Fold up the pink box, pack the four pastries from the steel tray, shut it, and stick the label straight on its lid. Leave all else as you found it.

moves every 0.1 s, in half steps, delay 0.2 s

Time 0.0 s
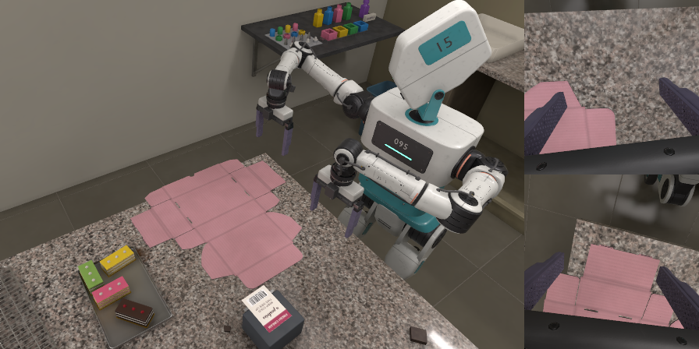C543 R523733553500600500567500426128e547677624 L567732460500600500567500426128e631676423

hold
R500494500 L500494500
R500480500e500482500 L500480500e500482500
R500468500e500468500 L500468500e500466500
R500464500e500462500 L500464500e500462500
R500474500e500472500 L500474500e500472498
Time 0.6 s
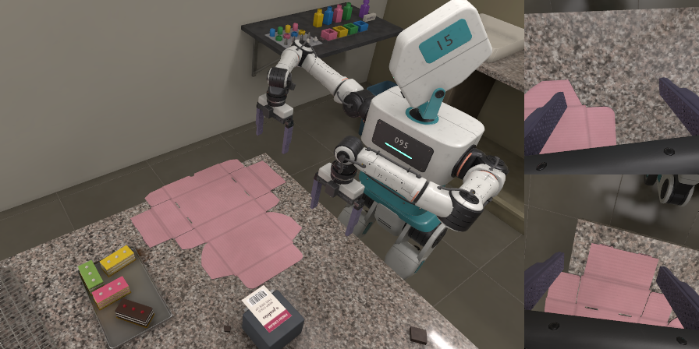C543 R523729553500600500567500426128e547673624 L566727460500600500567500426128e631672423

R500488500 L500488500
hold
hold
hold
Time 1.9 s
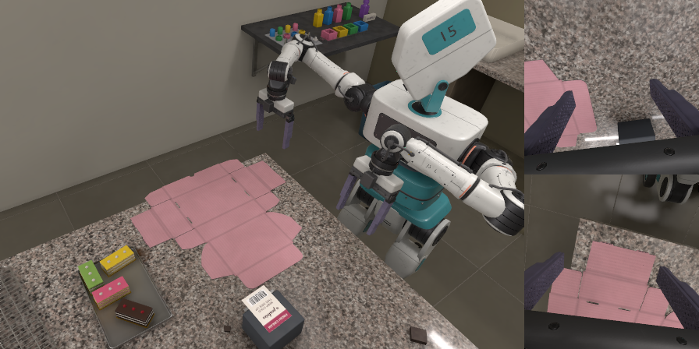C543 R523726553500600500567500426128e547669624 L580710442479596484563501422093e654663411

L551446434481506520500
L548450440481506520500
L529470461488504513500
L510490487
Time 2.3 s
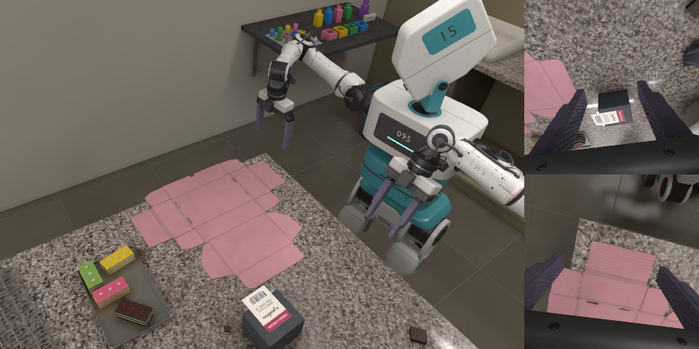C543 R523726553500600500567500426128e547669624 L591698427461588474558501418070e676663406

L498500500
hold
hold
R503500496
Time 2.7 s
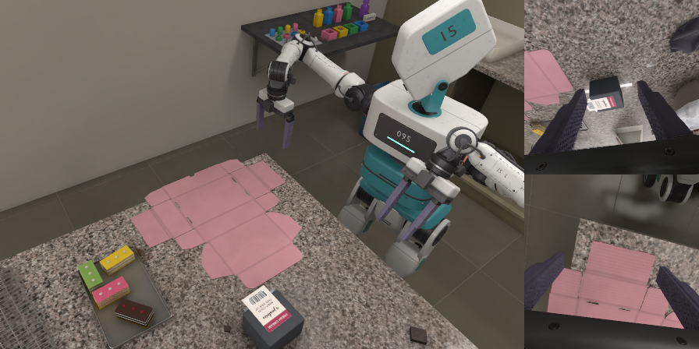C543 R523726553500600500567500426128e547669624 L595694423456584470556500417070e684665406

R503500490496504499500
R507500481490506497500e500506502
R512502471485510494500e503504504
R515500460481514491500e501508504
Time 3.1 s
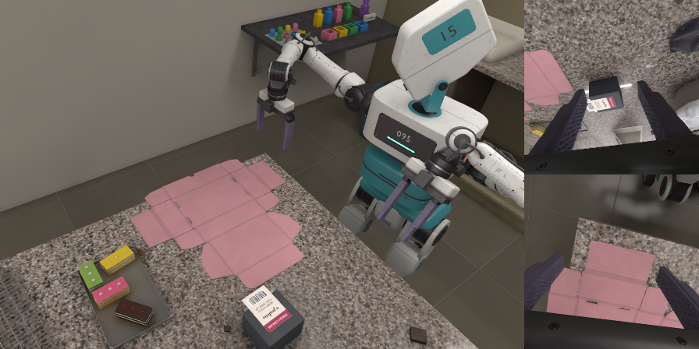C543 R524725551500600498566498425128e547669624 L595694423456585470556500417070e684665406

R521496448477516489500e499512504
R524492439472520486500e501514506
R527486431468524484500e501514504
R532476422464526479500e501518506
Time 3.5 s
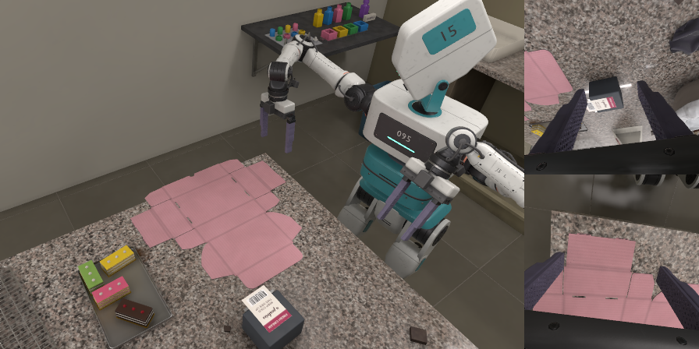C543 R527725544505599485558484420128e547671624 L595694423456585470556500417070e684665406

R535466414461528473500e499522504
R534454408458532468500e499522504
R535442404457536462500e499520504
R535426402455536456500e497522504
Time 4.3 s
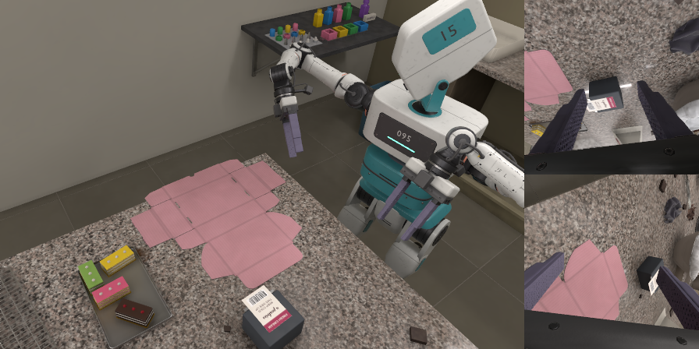C543 R541705506524563426496425434128e546679626 L595694423456585470556500417070e684665406

R498368437458532420500e491518493
R486366450459530414500e489518489
R473370462460526406500e486520486
R459376472462522402500e484516484 Le500500502
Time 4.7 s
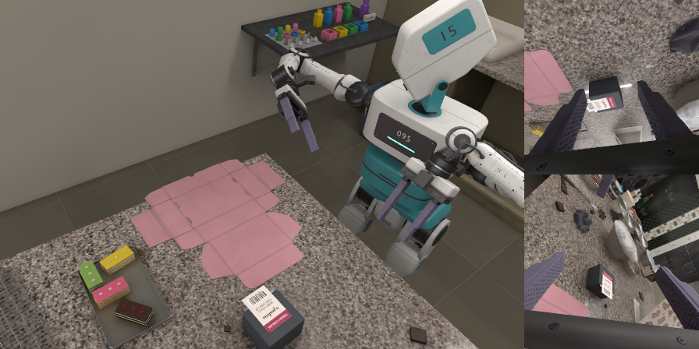C543 R543674489523515404432432472128e544685624 L595694423456585470556500417070e684665406

R446390481463518400500e479512479
R433400485462516392500e479508475 Le500498502
R425430490468514393500e479504475 Le500498502
R420452494472512393500e475502473
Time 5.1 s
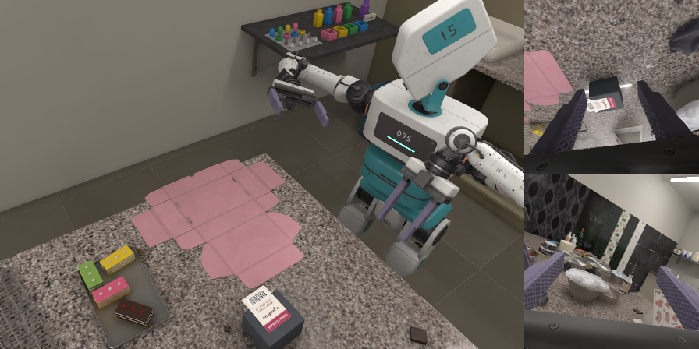C543 R534648484504476403400494497128e540687620 L595694423456585470556500417070e684664406

R416464497467510385500e476496469 Le500498502
R418498495471508385500e478490469 Le500502500
R424524492475508384500e476486465 Le500502500
R435550486477506380500e477480461
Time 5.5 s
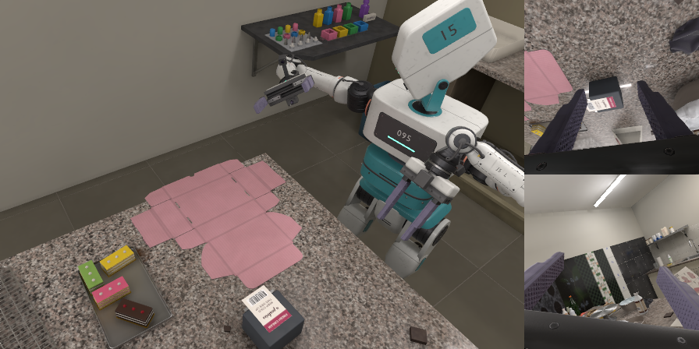C543 R518640483475465410421561498128e536687615 L595694423456585470556500417070e684664406

R454568480479506382500e479472461
R475576479484508389500e479468457
R493580479489510398500e481470459
R511580481492510404500e487462460
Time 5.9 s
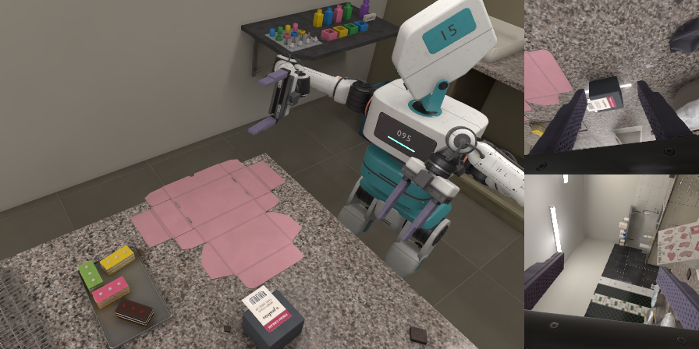C543 R504652479445490417507598483128e530681605 L595694423456585470556500417070e684664406

R524578485495514413500e489462462
R533572492500516419500e493460463
R540568499504518426500e494464465
R544562506507520434500e498462469
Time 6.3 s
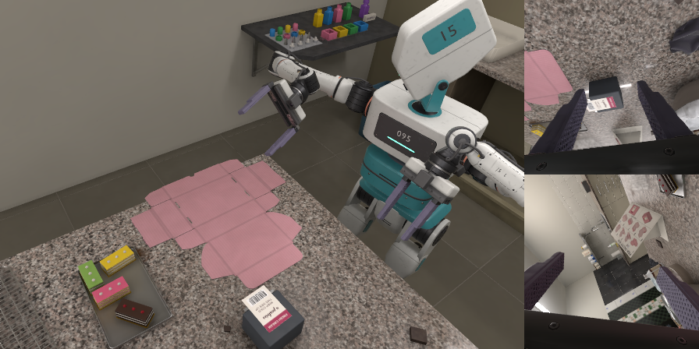C543 R507669475443526422567569474128e528673597 L595694423456585470556500417070e684664406

R547558512508522441500e502460472
R548550516509524447500e503462476
R548544522512524453500e503466476
R543538526513524459500e505468478
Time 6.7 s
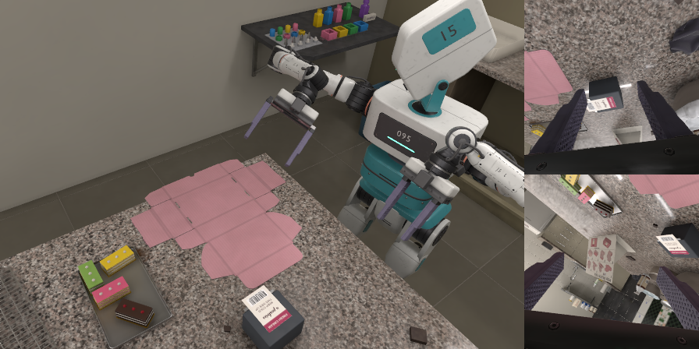C543 R516681477450552430587535464128e528667592 L595694423456585470556500417070e684664406

R541532528513522463500e507470481
R539526527512520469500e506474485
R533520526513520476500e506476485
R527516524511518481500e506480487
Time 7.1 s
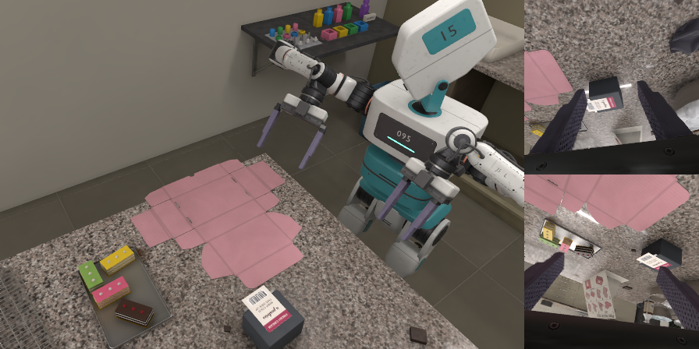C543 R526690482459572444586511450128e529660588 L595694423456585470556500417070e684664406

R524512519508514485500e505484493
R518510516508510487500e505486495
R512506514507508491500
R507502507
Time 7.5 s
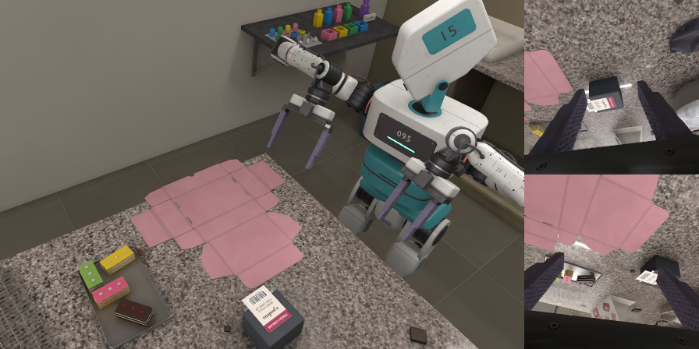C543 R532693487464582455580502439128e530655586 L595694423456585470556500417070e684664406

R504502503502502498500
hold
hold
hold
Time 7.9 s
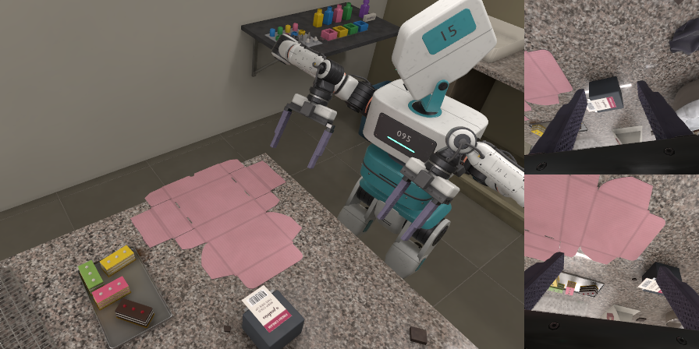C543 R534694489466585459577500436128e530654585 L595694423456585470556500417070e684664406

B500500498
B500500494
B500500488
B500500483
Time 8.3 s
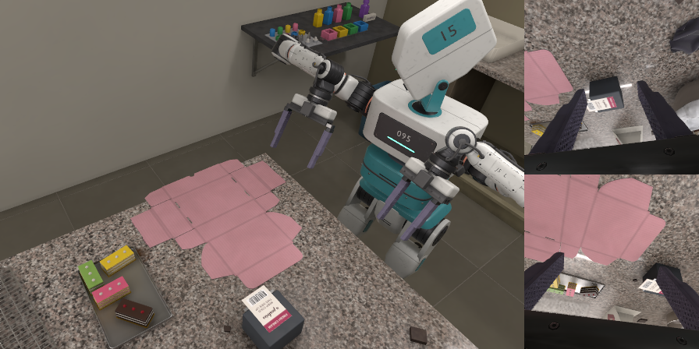C543 R534694489466585460577500436128e530654585 L594694423456585470556500417070e684664406

B500500478
B500500472
B500500467
R500500502 B501500463
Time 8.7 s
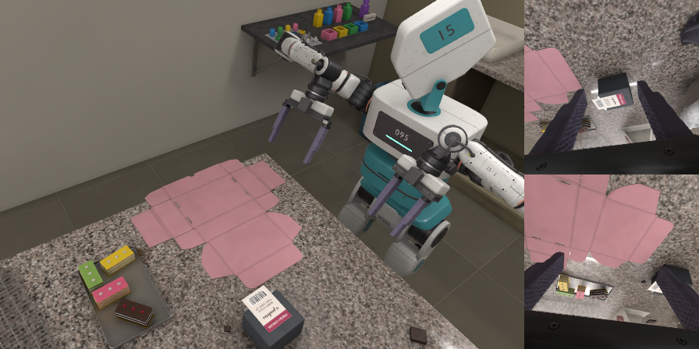C543 R532694496464585462573500431128e533654591 L588694426454585473551500414070e677664404

B501500458
L498500500 B500500453
B500500449
L500500502 B500500445
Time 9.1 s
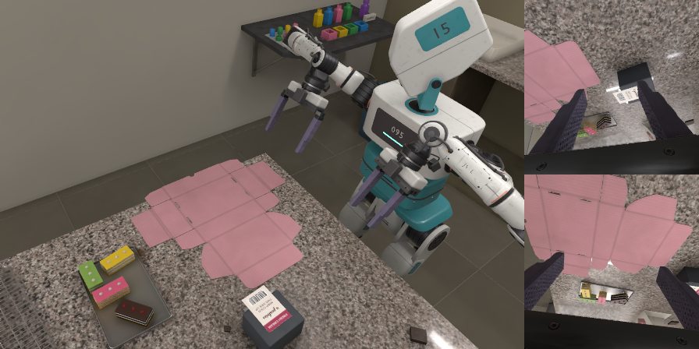C543 R528695511459585466564500423128e540654603 L575694434451585478540500408070e662664402

B500500441
R500500502 B501500437
B501500434
B500500430
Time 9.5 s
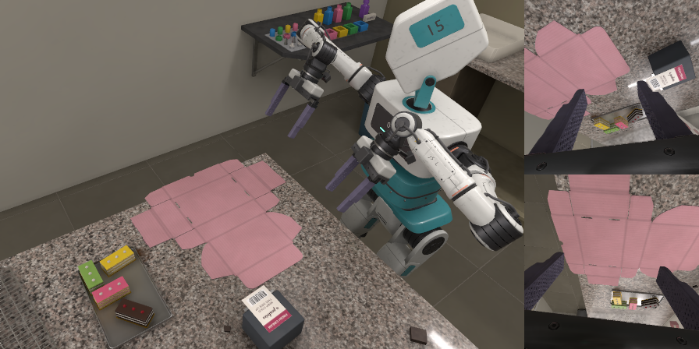C543 R526694532454585474550500413128e554654621 L559694448448585487524500403070e640664401

B500500427
B501500425
L500500502 B501500423
B500500421
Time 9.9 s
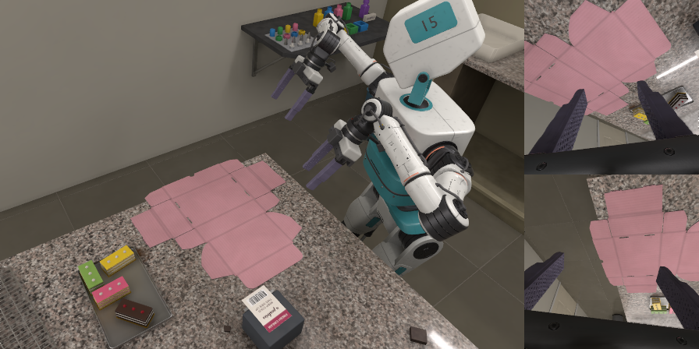C543 R529694559449585484530500404128e575654639 L543694470447585499502500400070e612664406

B500500419
B501500417
B501500416
B501500416
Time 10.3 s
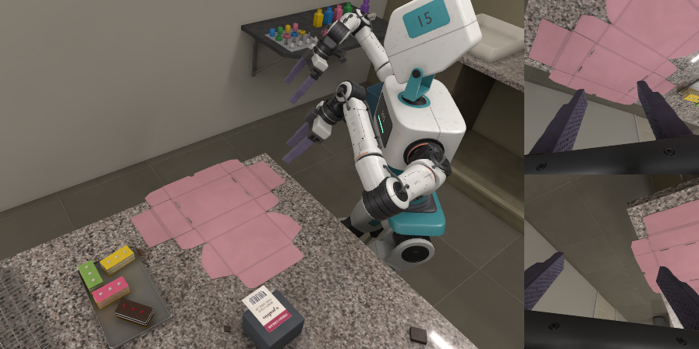C543 R538694587447585497505500400128e602654654 L530694498448585512478500403070e582664419

B500500416
B500500415
B501500415
B501500416
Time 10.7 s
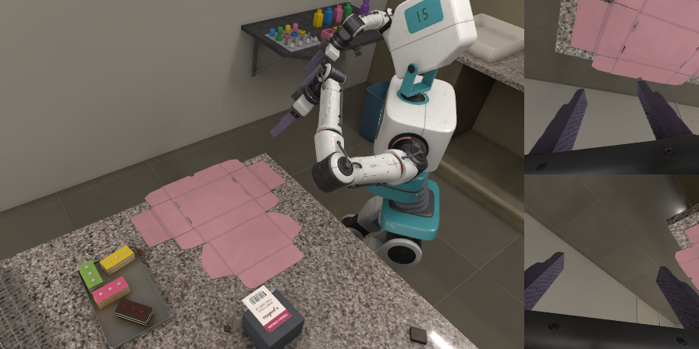C543 R559694617449585513476500403128e643654662 L525694534454585526450500413070e549664446

B501500418
B500500419
B500500420
B501500422
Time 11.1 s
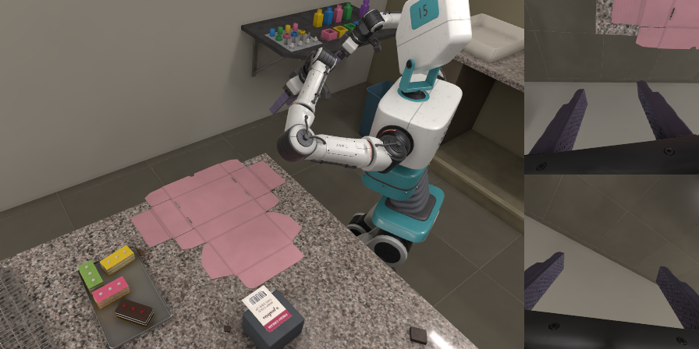C543 R579694635453585524455500411128e668654661 L528694561461585536432500427070e533664467

B501500424
B500500427
B500500430
B501500433
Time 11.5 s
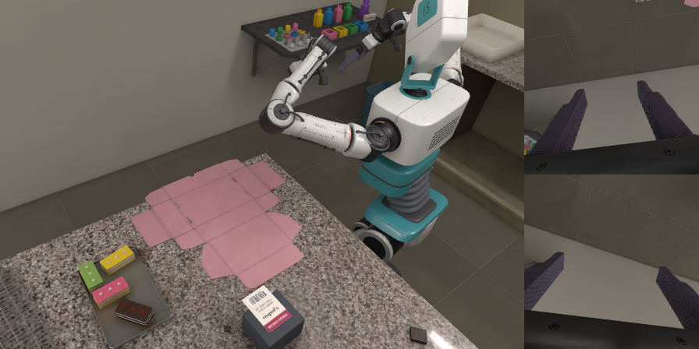C543 R608695650461585535433500426128e704654649 L539694592472585545415500447070e519664504

B501500436
L498500500 B500500439
B500500443
B500500448
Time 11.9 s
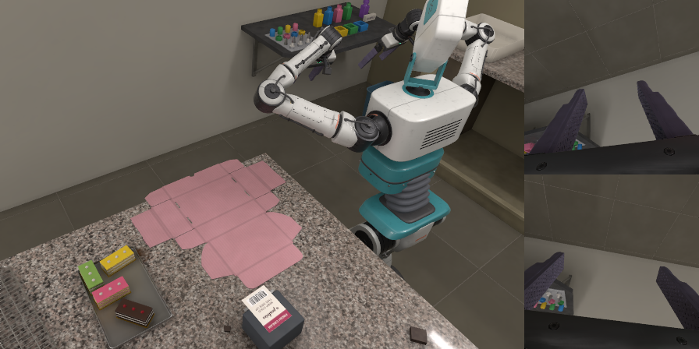C543 R629694655468585542421500439128e721654639 L551694610480585549407500463070e516664524

B501500453
R498500502 B501500457
B500500461
B500500466
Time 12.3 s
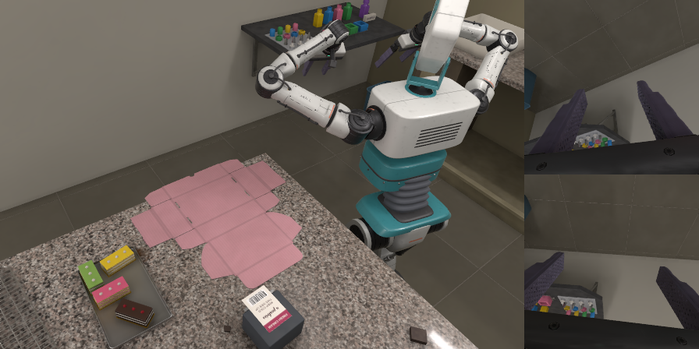C543 R649694656475585546412500452128e738654626 L564694624488585552402500478070e516664545

R500500498 B500500471
L498500500 B500500476
B500500482
R498500500 L498500498 B500500487
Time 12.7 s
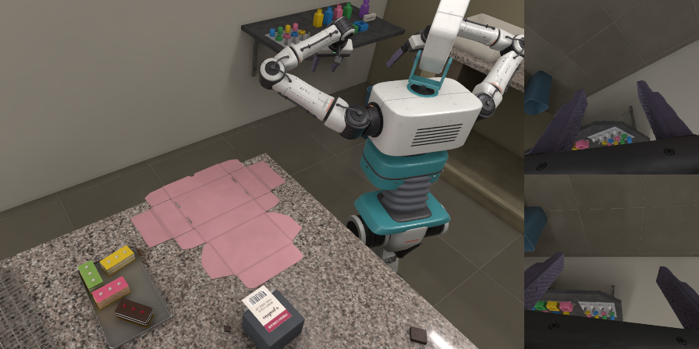C543 R662694655480585549408500462128e748654614 L575694633494585553401500489070e518664562

B500500492
hold
B503500502
B506500506
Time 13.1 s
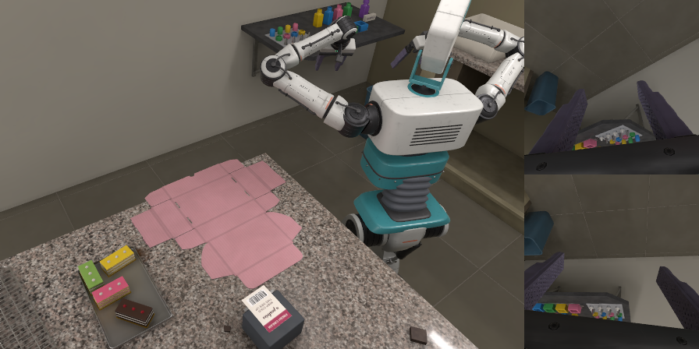C543 R665694655481585549407500464128e750654612 L577694634495585553400500491070e519664565

B510500510
B515500513
B519500517
B522500521
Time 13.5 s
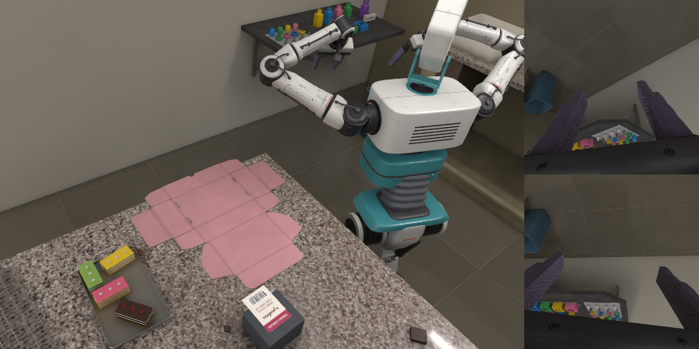C543 R661694658480585549407500462128e748654616 L574694636494585553401500489070e518664565

R498500502 B526501524
B530501528
B534501532
L498500500 B537501535
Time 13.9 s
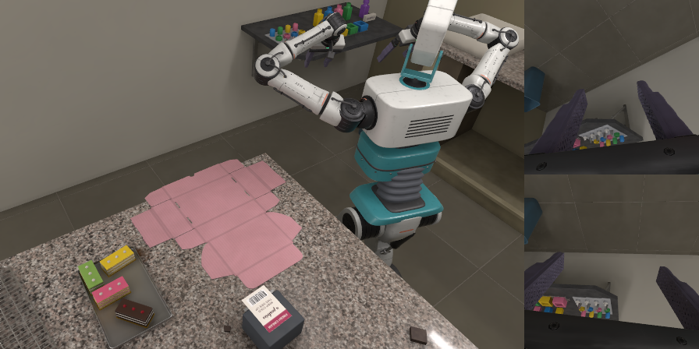C543 R650694669477585548410500456128e740654631 L565694641490585553402500482070e514664566

B541501538
B544501541
B547502544
B550503547
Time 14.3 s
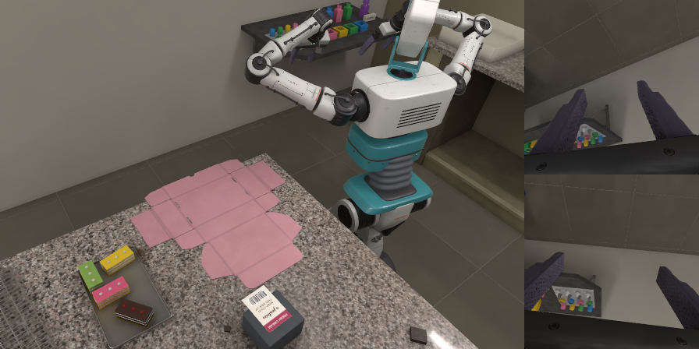C543 R630694685472585545416500446128e725654656 L548694647485585551404500471070e506664567

B553503550
R498500500 B556502552
B559503555
L500502500500498500500 B561503557
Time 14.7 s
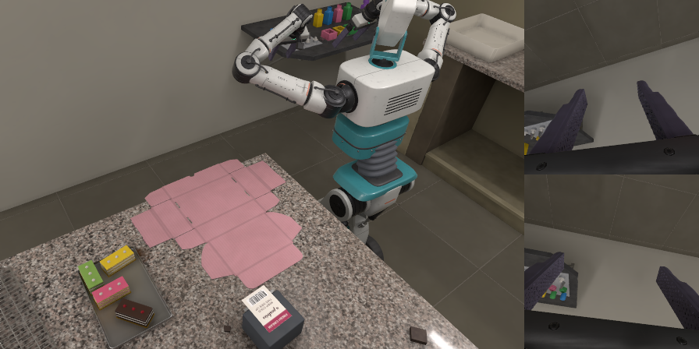C543 R597694705465585539426500433128e692654695 L523694653476585548410500456070e494664568

R498500500500498500500 B563503559
R498500498 B565504561
B567504563
B569504565
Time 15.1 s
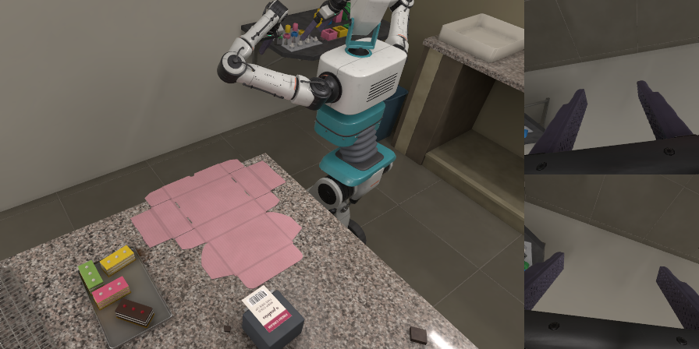C543 R558694719458585532440500420128e653654727 L494694655468584543420500440070e481664566

L498500500 B571504566
B572505567
B572505568
B573505569
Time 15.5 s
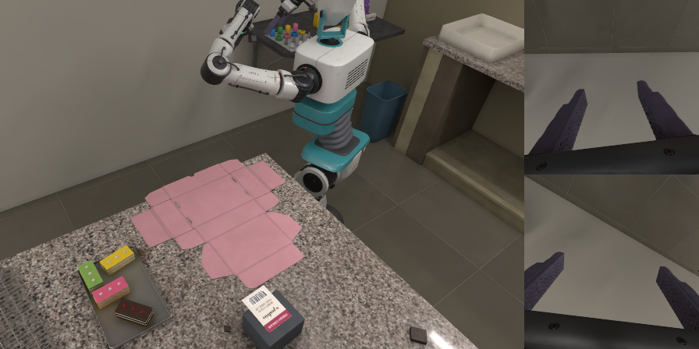C543 R518694726453585524455500411128e617654748 L467694652461585536432500426070e471664563

L500500498 B574504569
B574504569
B574505570
B575505570
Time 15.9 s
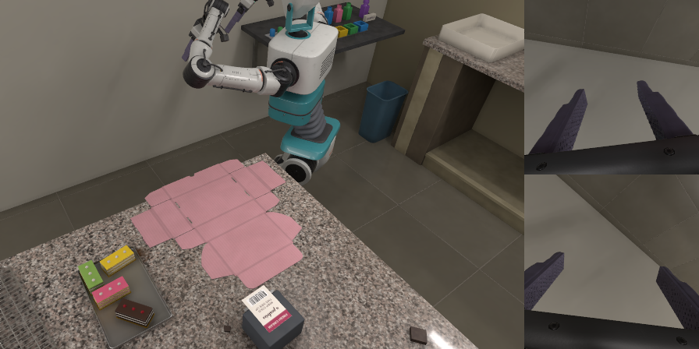C543 R469694725449585513475500403128e561654767 L435694642454585527449500414070e458664555

B574505570
B574505569
B573504568
B572504567
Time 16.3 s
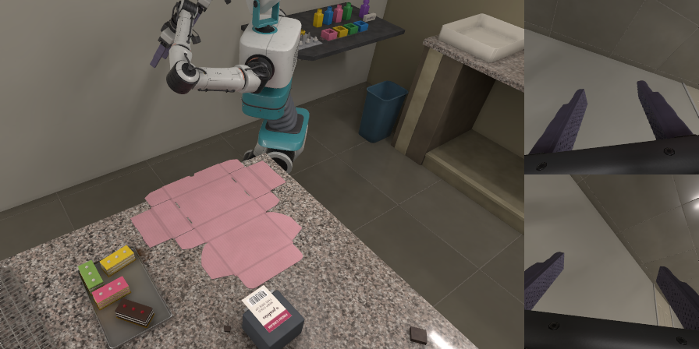C543 R415695712447585501499500400128e487654775 L402694623449585515472500404070e445664543

B570504566
B569504565
B568504564
B566504562
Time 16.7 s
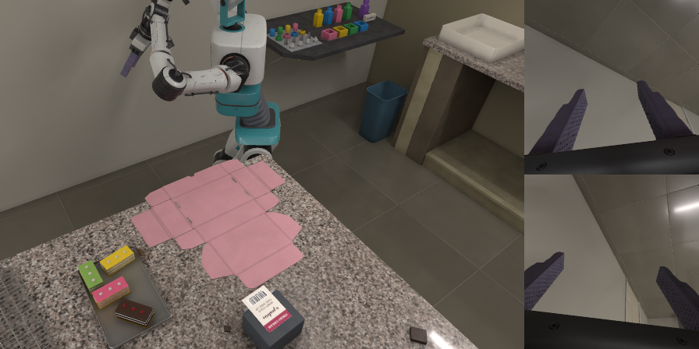C543 R378695693448585491517500401128e445654770 L381694604447585506489500401070e438664534

B564504560
B562503558
B560503556
B557503553
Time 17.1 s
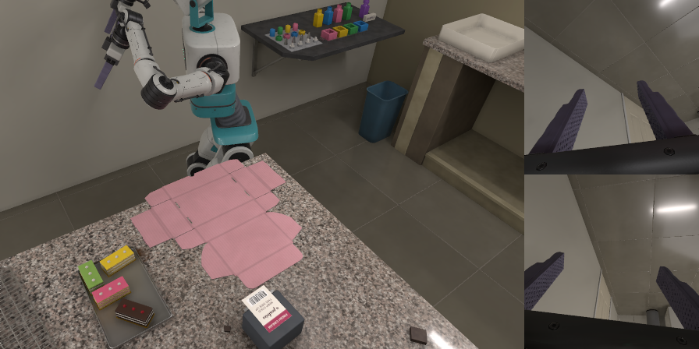C543 R344694667451585482535500407128e394654754 L364694579447585496508500400070e433664522

B554503551
B551502548
B548502545
R500500502 B545502542
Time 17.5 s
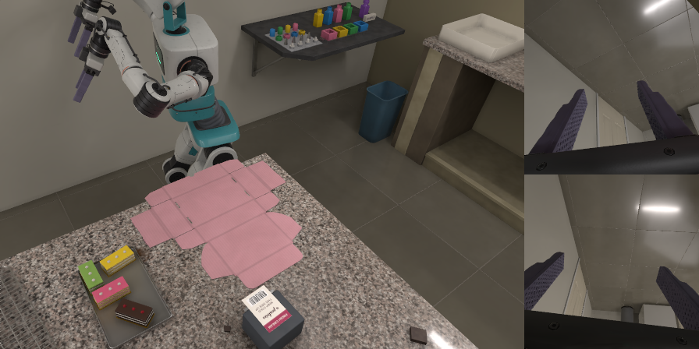C543 R319694640454585474550500414128e353654734 L352694556448585487524500403070e430664511

B542501539
L500500500 B538501536
B535501533
B531501530
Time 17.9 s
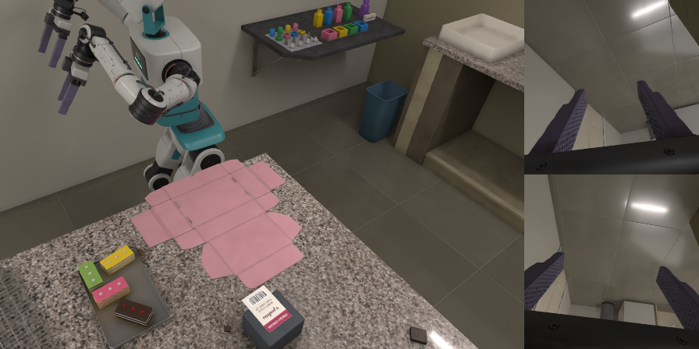C543 R300695613459585468562500421128e318654708 L345694535451585480538500407070e429664500

B527501526
B524500522
R502498502 B520500518
L498500502 B516500515
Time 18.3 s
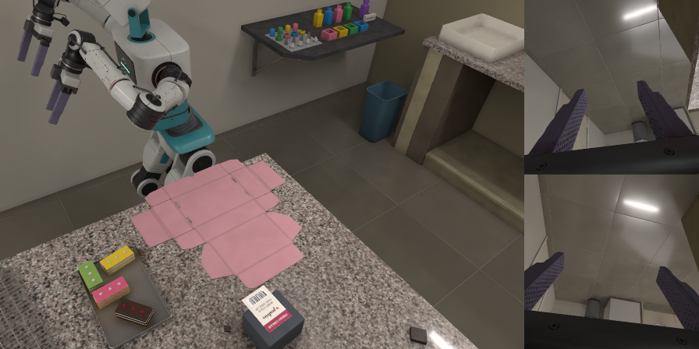C543 R293695598461585465567500426128e304654695 L343694524452585476544500410070e429664495

B512500511
B508500507
R500500502
B501500503
